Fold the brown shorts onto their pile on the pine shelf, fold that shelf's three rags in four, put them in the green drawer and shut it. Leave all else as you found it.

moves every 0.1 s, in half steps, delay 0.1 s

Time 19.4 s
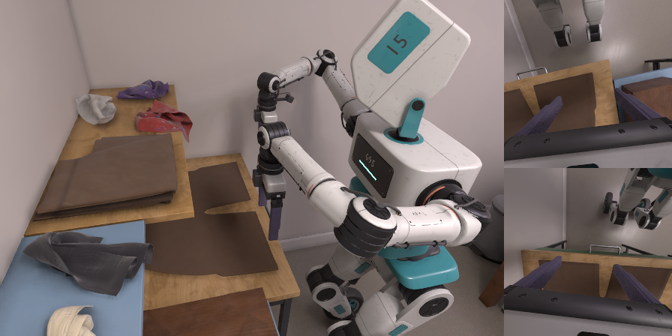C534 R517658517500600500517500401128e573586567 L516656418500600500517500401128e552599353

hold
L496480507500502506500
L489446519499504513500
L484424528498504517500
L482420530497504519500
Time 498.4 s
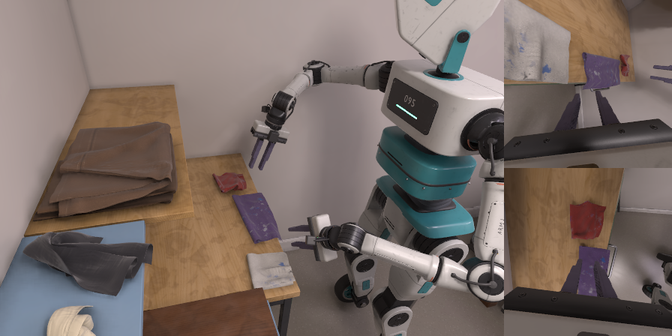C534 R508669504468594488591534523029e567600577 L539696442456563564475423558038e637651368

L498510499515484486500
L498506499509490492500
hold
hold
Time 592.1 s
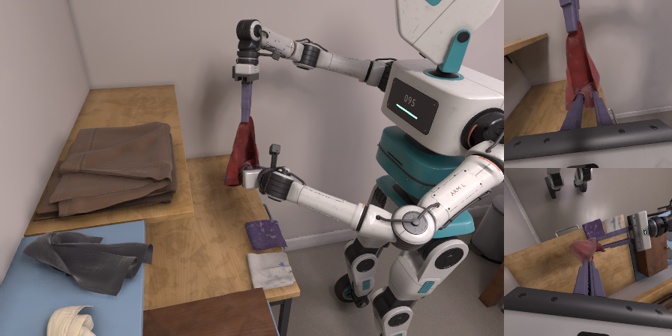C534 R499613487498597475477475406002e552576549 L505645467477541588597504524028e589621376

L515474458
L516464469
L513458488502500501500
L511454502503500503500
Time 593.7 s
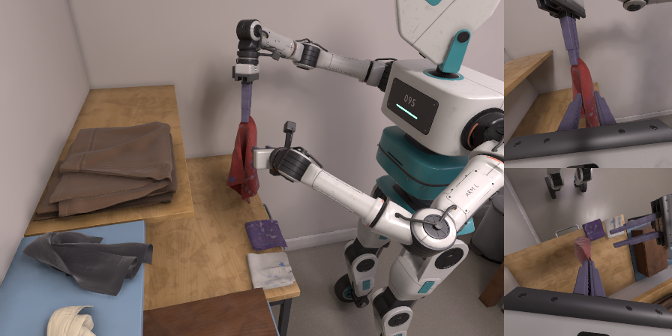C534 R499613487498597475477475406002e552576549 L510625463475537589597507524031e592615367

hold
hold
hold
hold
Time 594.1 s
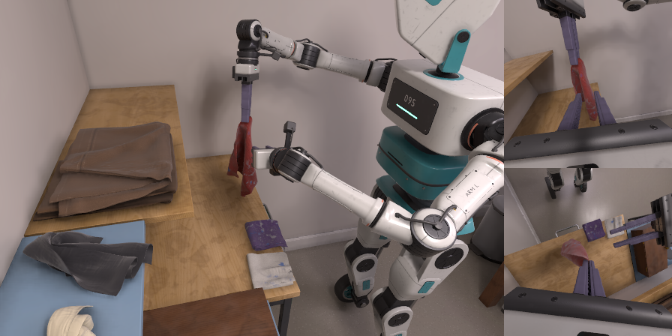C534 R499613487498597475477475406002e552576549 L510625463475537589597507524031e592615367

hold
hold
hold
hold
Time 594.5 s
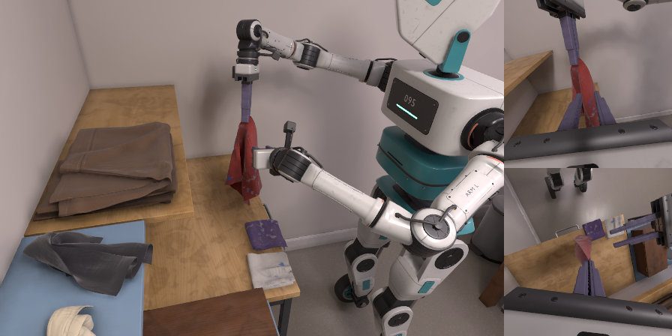C534 R499613487498597475477475406002e552576549 L510625463475537589597507524031e592615367

hold
hold
hold
hold
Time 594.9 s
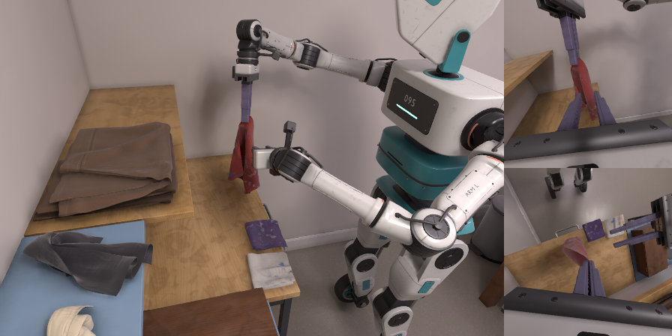C534 R499613487498597475477475406002e552576549 L510625463475537589597507524031e592615367

hold
hold
hold
hold
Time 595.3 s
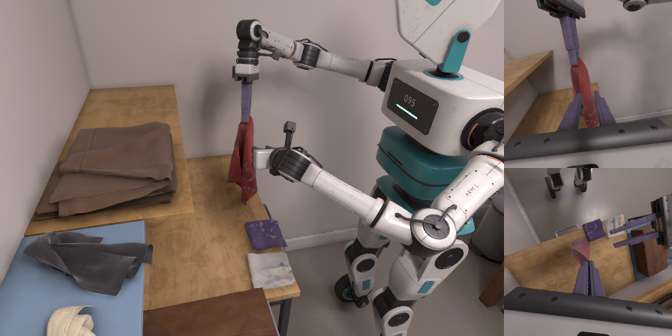C534 R499613487498597475477475406002e552576549 L510625463475537589597507524031e592615367

hold
hold
hold
hold
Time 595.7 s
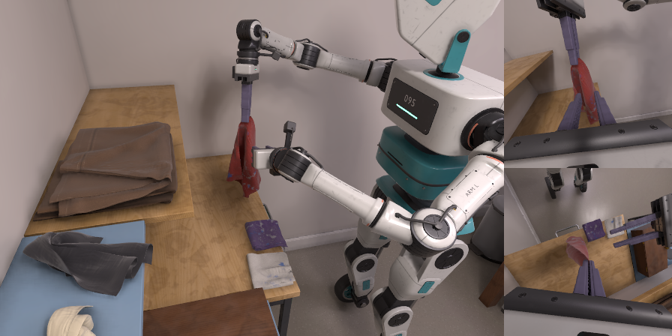C534 R499613487498597475477475406002e552576549 L510625463475537589597507524031e592615367

hold
hold
hold
hold
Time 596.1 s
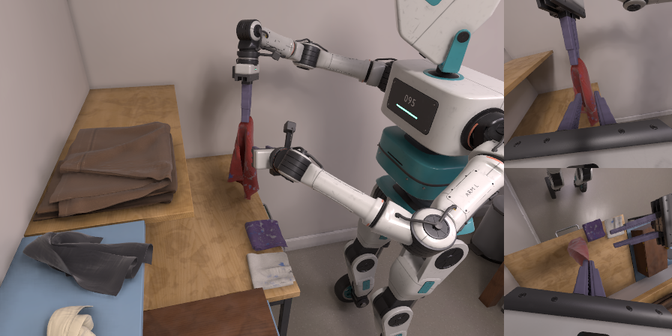C534 R499613487498597475477475406002e552576549 L510625463475537589597507524031e592615367

hold
hold
hold
hold
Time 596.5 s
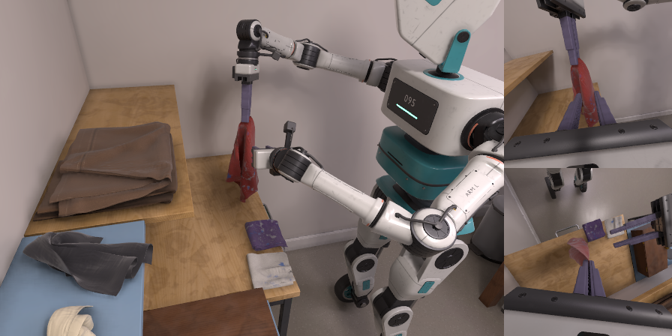C534 R499613487498597475477475406002e552576549 L510625463475537589597507524031e592615367

hold
hold
hold
hold
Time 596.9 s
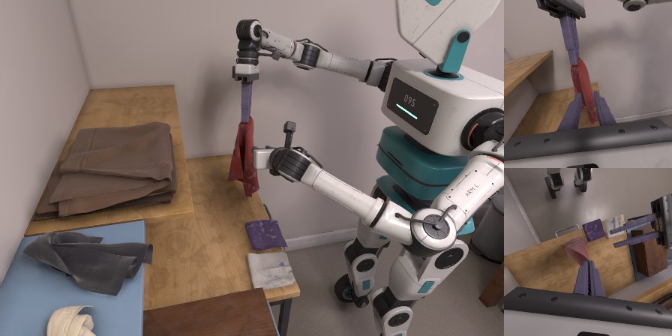C534 R499613487498597475477475406002e552576549 L510625463475537589597507524031e592615367

hold
hold
hold
hold
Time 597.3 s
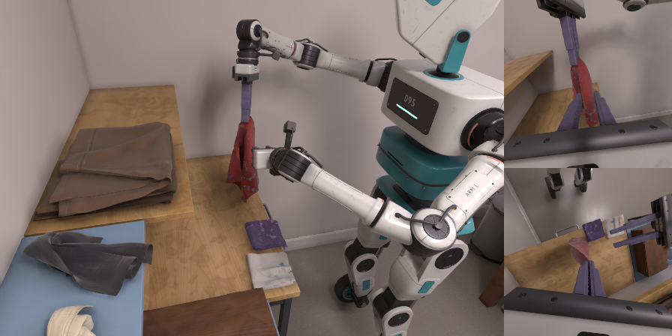C534 R499613487498597475477475406002e552576549 L510625463475537589597507524031e592615367

hold
hold
hold
hold
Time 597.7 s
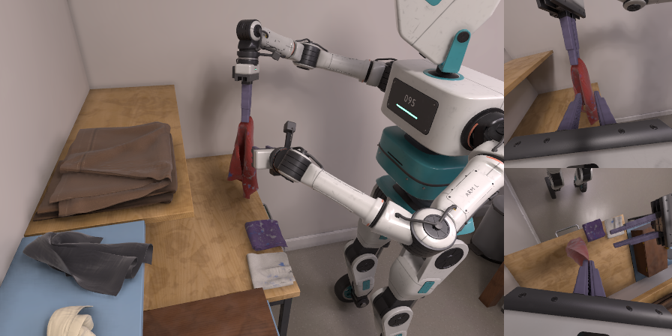C534 R499613487498597475477475406002e552576549 L510625463475537589597507524031e592615367

hold
hold
hold
hold
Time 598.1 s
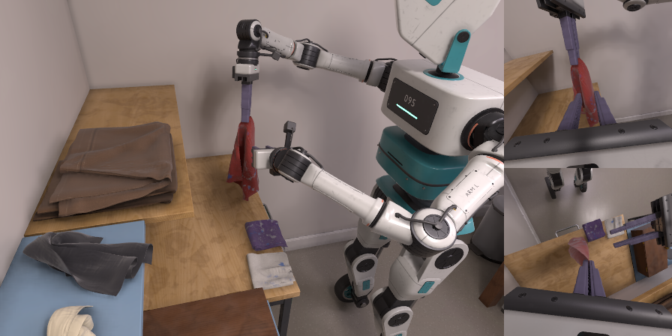C534 R499613487498597475477475406002e552576549 L510625463475537589597507524031e592615367

hold
hold
hold
hold
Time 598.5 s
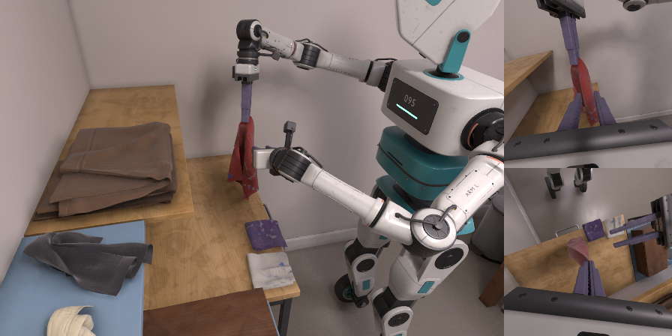C534 R499613487498597475477475406002e552576549 L510625463475537589597507524031e592615367

hold
hold
hold
hold
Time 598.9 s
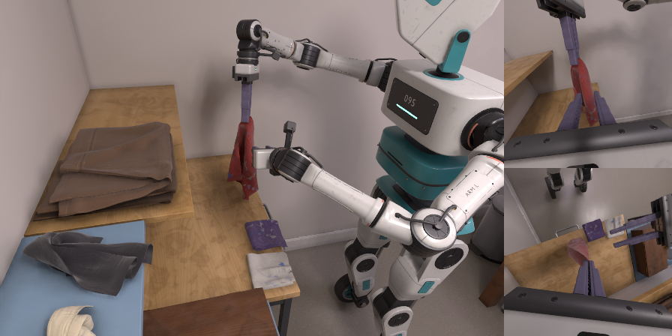C534 R499613487498597475477475406002e552576549 L510625463475537589597507524031e592615367

hold
hold
hold
hold
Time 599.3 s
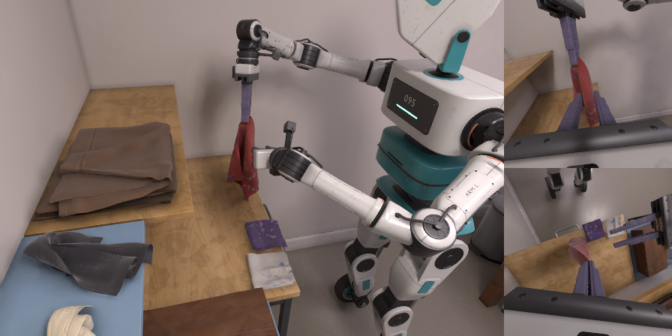C534 R499613487498597475477475406002e552576549 L510625463475537589597507524031e592615367

hold
hold
hold
hold
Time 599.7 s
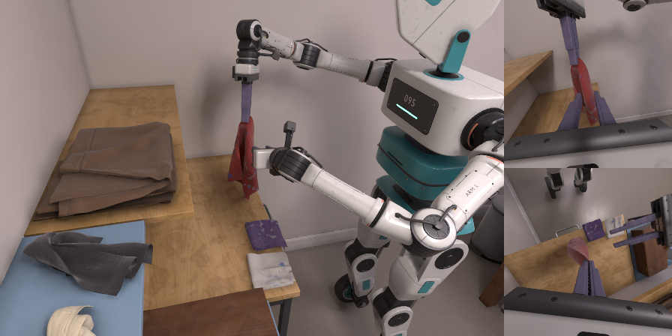C534 R499613487498597475477475406002e552576549 L510625463475537589597507524031e592615367

hold
hold
hold
hold
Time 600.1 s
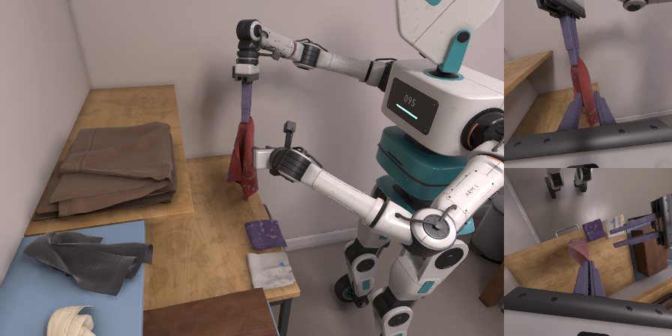C534 R499613487498597475477475406002e552576549 L510625463475537589597507524031e592615367

R502500501500508500490 L503504497502498501500
R502500501500516500500 L504510493503498500500
R502500501501518498500 L505512491504498501500
R500500500500518497500 L505512491504496501500
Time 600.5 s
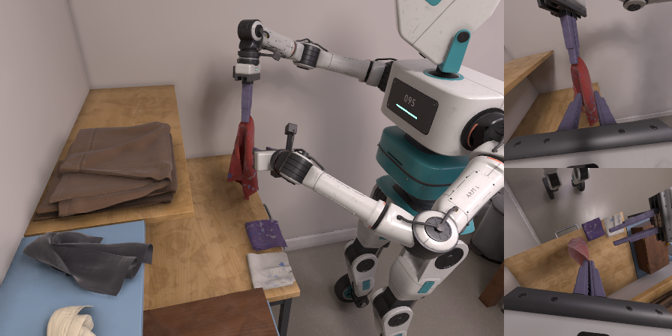C534 R499613487496597476470475408002e552576550 L511626462474536590597507525031e594617366

R500500500498520499500 L505512491506496500500
R500500503498522499500 L505512494506496500500
R500500503498524499500 L505512494
R500500503500526497500 L504512493504498501500
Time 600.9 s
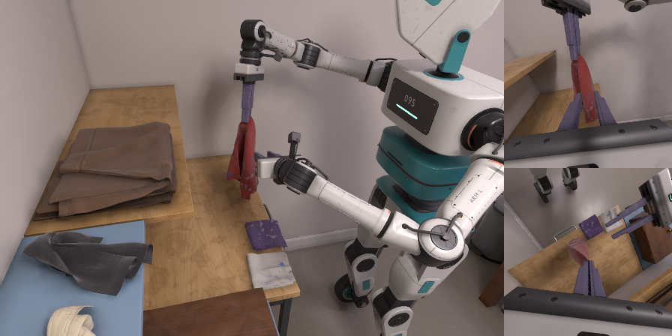C534 R499613487493597476455475414002e553576552 L512629461471532590596506529031e597620364

R502500501500526497500 L504512493504496501500
R500500503498528499500 L504512495504496501500
R500500503498528499500 L504512495504498501500
R500500503498528496500 L504512495506498500500
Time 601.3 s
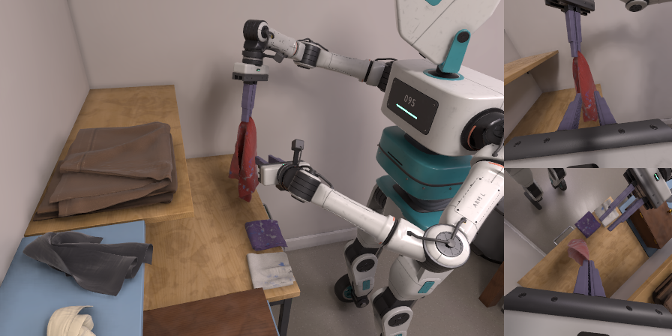C534 R499613488490597477438476425002e554576554 L513631459469529590595506531031e600623363

R502500501498530496500 L501512496506496500500
R502500501498532499500 L503512497504496501503
R500498503498532499500 L503512497503496500500
R500498503500532497500 L501512496503496500500
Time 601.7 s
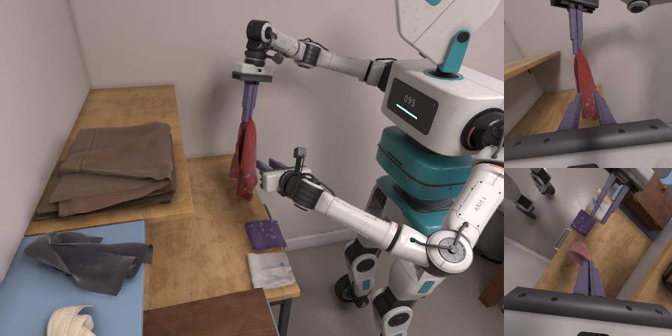C534 R499613488486597479422476442002e554576555 L514634458466526591594505534031e603626363

R500500503500534497500 L503512497504498501500
R502500501498534499500 L501512498506498500500
R502500504497534497500 L500512500506496500500
R502500504498536496500 L500512500504496501500
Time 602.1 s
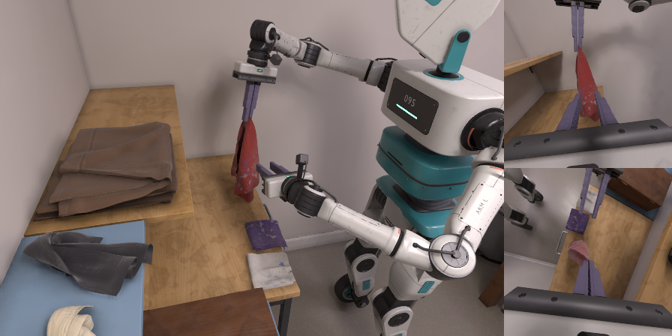C534 R499613489483597482409477464002e554576555 L514637458464523591593503536034e605629363

R502500504500536497500 L501512498504498501500
R503500503500536497500 L498512499504498501500
R502500504497536497500 L499512502504498501500
R502500504497536497500 L499512502504498501500
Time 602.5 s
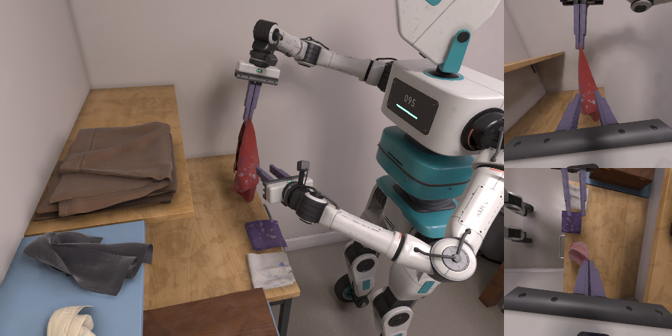C534 R500613489481597486403480491002e554575555 L514640458462520591592503538034e607632364

R502500504500536497500 L500512500504498501500
R503500503500536497500 L500512500506496502500
R503500503500536497500 L499512502506496502500
R502500504500536497500e501490496 L499512504504498501500
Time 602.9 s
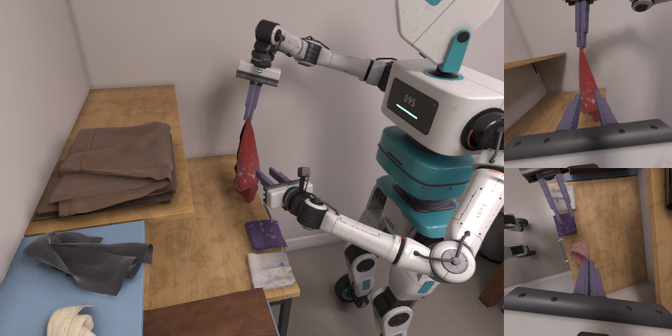C534 R500613490480597490403481518002e554574554 L514642458460515590592503540034e609636366

R502500504497534497500 L499512504504498501500
R502500504497534497500 L500514503504498501500
R503500505500536497500 L499512502506498502500
R502500504500536497500 L497512503506498502500
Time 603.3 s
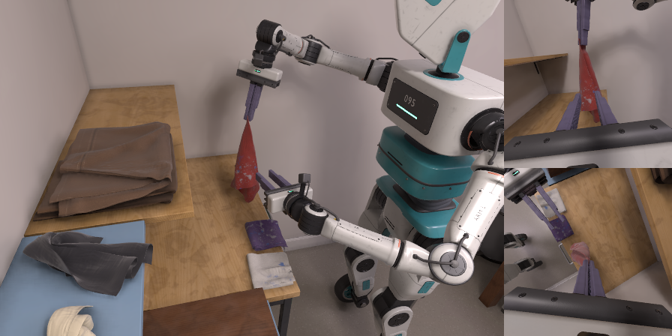C534 R501613491480598495411484543002e554573553 L514645459459512590591502541034e611639368

R503500503498534499500 L499512504504498501500
R503500503498532499500 L499512504504498501500
R505500504500532497500 L499512504504498501500
R503500503498532496500 L498514506504498501500
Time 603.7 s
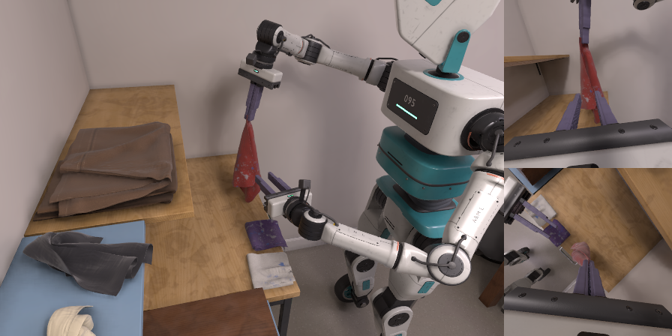C534 R501613492480598499423485563002e554572552 L513647459457508590590502543034e612642370

R503500503498530499500e501486496 L498514506504496501500
R502500504498530499500e504478498 L499512507506496502500
R503500503498528499500 L499512507
R503500503500528497500 L498512506504498501500
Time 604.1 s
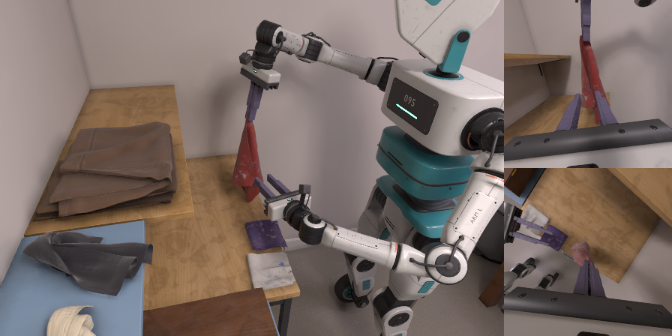C534 R502613493482598503442487581002e554569550 L513651461455504589589501545034e613645375

R503500503500526497500 L498512506506498502500
R503500503498524499500 L499514507504498501500
R503500503498524499500e503486497 L498512509504498501500
R503500503500524497500e504478493 L499512510504498501500
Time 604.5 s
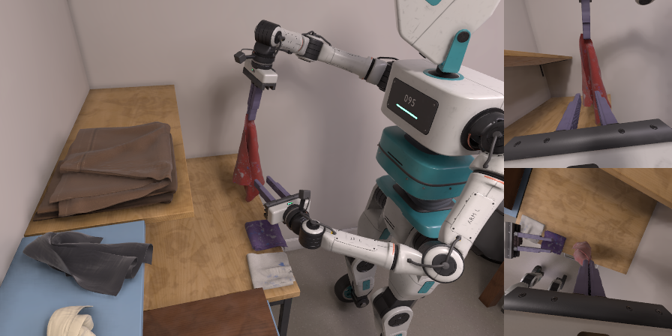C534 R503613493484599505459489591002e554568549 L512653462454500589589501546034e614648378

R502500501498522499500 L498514509504498501500
R502500501498520499500 L496512510506498502500
R502500501498518499500 L498512511506498502500
R502500501498514499500 L499512510504496501500
